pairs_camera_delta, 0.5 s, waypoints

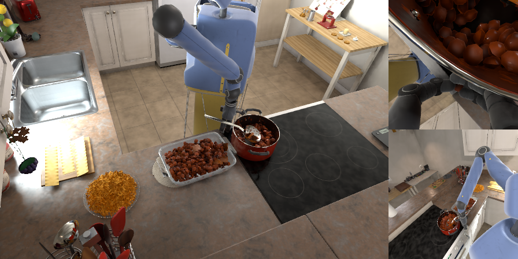R 185 -6 1538, -4 70 71, -33 66 -67, 0, tips 0 -8 158, 15 3 160, -15 23 160. Base. Camera 1093, 4 -70 -71

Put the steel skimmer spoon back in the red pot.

position x=+1 y=-11 z=-8 grip=+1 thumb thumb_x=+0 thumb_y=+1 thumb_z=-1 index index_x=+0 index_y=-2 index_z=-1 middle middle_x=+0 middle_y=-3 middle_z=-1 | base forward=+0 left=+0 turn_left=+0.0
